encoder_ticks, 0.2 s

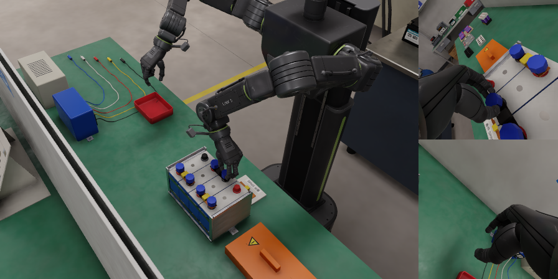R joints 119 77 -117 129 -114 65 -123, 465 -287 268, 0 0 -100, 100 1 0, 21, tips 13 16 105, 13 62 105, 5 36 62, -8 34 56, -18 33 50. L joints 115 3 -137 99 105 -81 167, 461 103 154, 0 0 -100, -4 -100 0, 20, tips 13 -22 104, 20 -55 105, 5 -55 105, -9 -36 47, -18 -35 43. Torso joints 709. Base. Camera 959 684 1055, -42 -57 -71, -80 60 0
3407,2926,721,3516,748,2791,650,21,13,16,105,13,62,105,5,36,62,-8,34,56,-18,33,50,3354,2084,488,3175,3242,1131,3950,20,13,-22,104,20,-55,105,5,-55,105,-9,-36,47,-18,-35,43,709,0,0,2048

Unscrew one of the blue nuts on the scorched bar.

3407,2927,721,3516,749,2789,648,20,12,16,105,13,62,106,5,36,62,-9,34,56,-18,33,50,3353,2077,486,3153,3276,1124,3959,6,16,-37,100,19,-48,103,5,-48,102,-9,-36,47,-18,-36,43,710,0,0,2048
